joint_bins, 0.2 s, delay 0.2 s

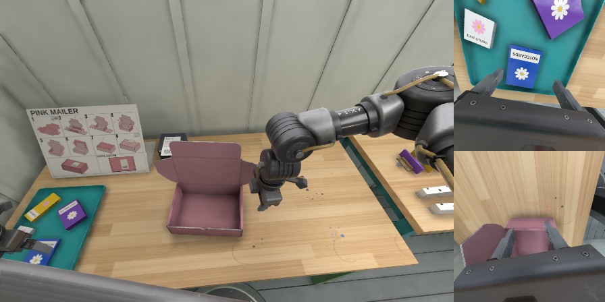R joints 93 10 -108 117 -69 -11 90, 416 -51 164, 8 10 -99, -96 -27 -11, 60. L joints 87 105 -122 107 -55 -8 -84, 188 634 77, 1 -1 -100, 13 -99 1, 102. Torso joints 823. Base. Head 8 49. Camera 126 11 715, 65 9 -76, 14 -99 0

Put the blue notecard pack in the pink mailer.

128 127 128 129 127 128 130 140 128 128 127 127 129 129 127 237 128 128 128 128 128 128
